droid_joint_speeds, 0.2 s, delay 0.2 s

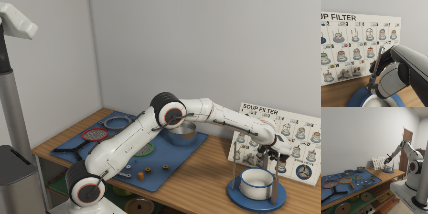R joints 24 49 69 36 35 -35, 844 -211 138, 16 39 -91, 92 -39 -1, 33, tips 21 39 177, 33 94 178, 9 94 178, -14 57 92, -30 56 84. Torso joints 519. Base. Camera -415 -874 1036, 62 66 -42, 71 -70 -4

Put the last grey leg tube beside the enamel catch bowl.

[0.04, -0.08, -0.01, -0.11, 0.11, 0.04, 0.75, 0.000, 0.000, 0.000, 0.000, 0.000, 0.000, 0.000, 0.000, 0.000, 0.000, 0.000, 0.000, 0.000, 0.000, 0.000, 0.000, 0.000, 0.000, 0.00]
